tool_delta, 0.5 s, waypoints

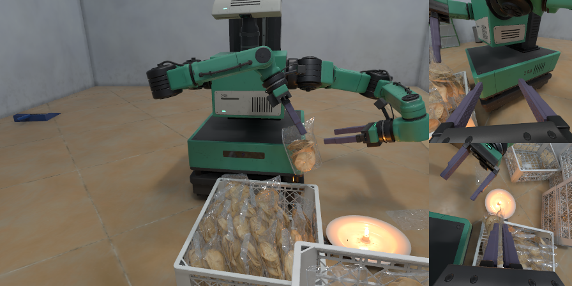R 236 305 870, 46 84 -30, -15 -26 -95, 7. L 361 361 960, -75 29 60, 62 -4 78, 80. Camera 622, -2 36 93, 100 5 0

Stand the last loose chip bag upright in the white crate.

R490508515497472509500 L500500500
